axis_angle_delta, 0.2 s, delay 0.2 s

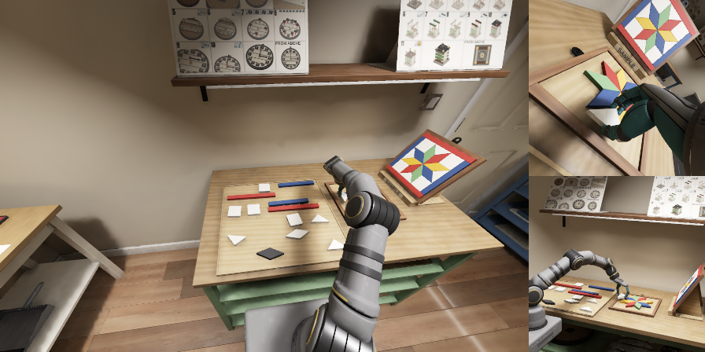R 553 -300 48, 0 1 -100, 0 -100 -1, 29, tips 13 17 104, 21 60 105, 6 59 105. Base. Camera 25 147 645, 76 -10 -64, -12 -99 0

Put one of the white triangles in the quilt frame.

position: 0.0 0.3 -1.2; rotation: 0.58 -0.81 0.03 0.7; gripper: 1.5; thumb: 0.0 0.9 -0.2; index: -0.1 -0.4 -0.1; middle: 0.0 -0.4 -0.1
base: 0.0 0.0 0.0
